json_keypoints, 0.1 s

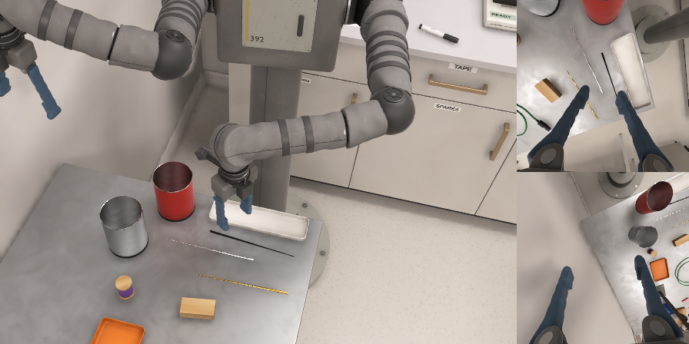R 447 -509 390, 0 0 -100, 37 93 0, 124. L 515 -53 146, -1 0 -100, -75 66 1, 55. Camera 1302 53 1267, -64 -4 -77, -11 99 3
{"right": {"points": [446.6, -508.4, 510.2, 420.0, -575.5, 390.3, 473.2, -441.7, 390.1]}, "left": {"points": [516.5, -52.9, 265.9, 487.1, -27.7, 146.2, 543.8, -77.5, 145.6]}}

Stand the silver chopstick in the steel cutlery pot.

{"right": {"points": [446.5, -508.6, 510.2, 419.8, -575.6, 390.2, 473.0, -441.8, 390.1]}, "left": {"points": [533.6, -60.2, 215.6, 498.1, -47.4, 95.6, 568.8, -73.8, 95.6]}}
